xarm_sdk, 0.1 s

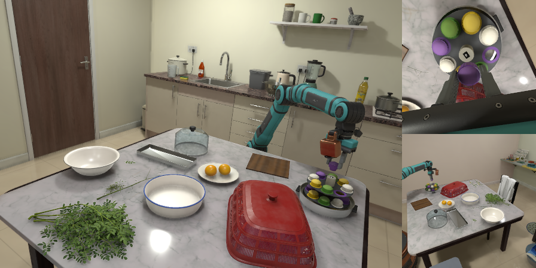R 715 584 204, 0 0 -100, 35 94 0, 38. Base. Camera 1876 662 654, -79 -51 -34, -57 82 9
arm.set_servo_cartesian([714.7, 584.4, 204.5, -179.9, 0.1, 159.3])
arm.set_gripper_position(297)
base.move(0.0, 0.0, 0.0)

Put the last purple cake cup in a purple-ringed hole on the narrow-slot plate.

arm.set_servo_cartesian([743.1, 631.7, 178.1, -179.8, 0.0, 157.3])
arm.set_gripper_position(284)
